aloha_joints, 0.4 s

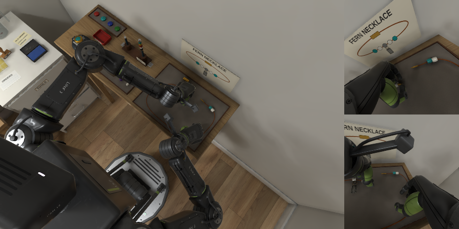R joints 38 29 -51 129 11 -106 100, 451 -99 951, 24 34 -91, 82 -57 1, 15, tips 15 26 124, 15 68 125, 6 43 74, -10 41 66, -21 39 59. L joints 98 12 -116 89 57 -61 103, 557 -9 922, 1 -10 -99, -99 -13 1, 6, tips 18 -32 106, 18 -62 108, 7 -44 74, -10 -40 66, -21 -39 60. Torso joints 443. Base. Camera 244 -186 1795, 23 20 -95, 65 -76 -1
[1.707, 0.202, -2.032, 1.551, 1.001, -1.059, 1.791, 0.06, 0.018, -0.032, 0.106, 0.018, -0.062, 0.108, 0.007, -0.044, 0.074, -0.010, -0.040, 0.066, -0.021, -0.039, 0.060, 0.663, 0.514, -0.899, 2.259, 0.192, -1.842, 1.743, 0.16, 0.015, 0.026, 0.124, 0.015, 0.068, 0.125, 0.006, 0.043, 0.074, -0.010, 0.041, 0.066, -0.021, 0.039, 0.059, 0.443, 0.000, 0.000, 0.000]

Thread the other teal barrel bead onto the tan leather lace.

[1.704, 0.203, -2.033, 1.553, 0.997, -1.058, 1.794, 0.06, 0.018, -0.032, 0.107, 0.018, -0.062, 0.108, 0.007, -0.044, 0.074, -0.010, -0.040, 0.065, -0.021, -0.039, 0.060, 0.627, 0.514, -0.903, 2.323, 0.125, -1.988, 1.836, 0.16, 0.015, 0.026, 0.124, 0.015, 0.067, 0.125, 0.006, 0.044, 0.074, -0.010, 0.041, 0.066, -0.021, 0.039, 0.059, 0.445, 0.000, 0.000, 0.000]
